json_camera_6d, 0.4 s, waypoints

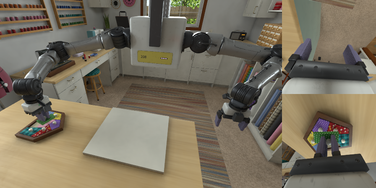R -487 114 670, 0 84 54, -36 50 -79, 15. L 420 144 639, -1 84 54, 97 14 -20, 94. Base. Camera 1398, 1 -84 -54
{"right": {"position": [-0.487, 0.114, 0.670], "rotation": [0.934, 0.195, -0.299, -0.357, 0.501, -0.788], "gripper": 0.015}, "left": {"position": [0.420, 0.144, 0.639], "rotation": [0.247, -0.517, 0.819, 0.969, 0.140, -0.204], "gripper": 0.094}, "base": [0.000, 0.000, 0.000]}

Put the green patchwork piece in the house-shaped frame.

{"right": {"position": [-0.565, 0.113, 0.698], "rotation": [0.997, -0.039, 0.072, 0.081, 0.537, -0.840], "gripper": 0.009}, "left": {"position": [0.420, 0.144, 0.639], "rotation": [0.247, -0.517, 0.819, 0.969, 0.139, -0.205], "gripper": 0.094}, "base": [0.000, 0.000, 0.000]}
